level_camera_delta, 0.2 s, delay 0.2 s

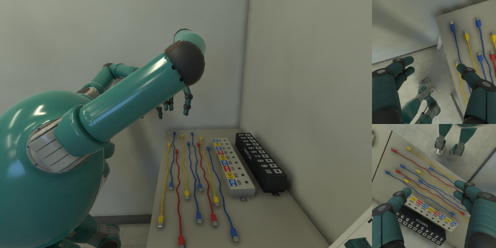R -37 191 712, -14 98 -17, -62 5 79, 86, tips 0 -55 146, 12 48 147, -12 48 147. L -192 318 1047, 9 93 36, 95 3 -30, 86, tips 0 55 146, 12 -48 147, -12 -48 147. Base. Camera 479, 0 33 94, 100 1 0

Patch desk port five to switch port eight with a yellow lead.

R492544452487470515471t500513500i500482500m500482500 L564546461533502510470t500486500i500519500m500519500 B500500500
